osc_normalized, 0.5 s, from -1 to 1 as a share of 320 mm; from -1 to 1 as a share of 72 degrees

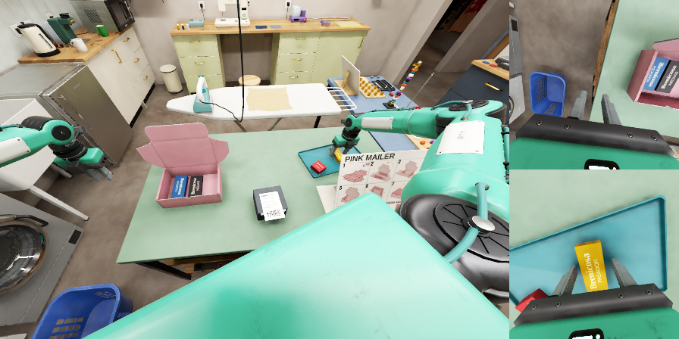R 501 -713 19, 1 0 -100, -27 -96 -1, 67. L 678 306 189, -1 1 -100, -31 -95 -1, 29. Base. Head -25 52. Camera 124 -34 688, 56 -26 -79, -43 -90 0

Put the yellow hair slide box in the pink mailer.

[0.000, -0.001, -0.001, 0.001, 0.002, 0.000, 0.79, 0.000, 0.000, 0.000, 0.000, 0.000, 0.000, 0.47, 0.000, 0.000, 0.000, 0.000, 0.000]
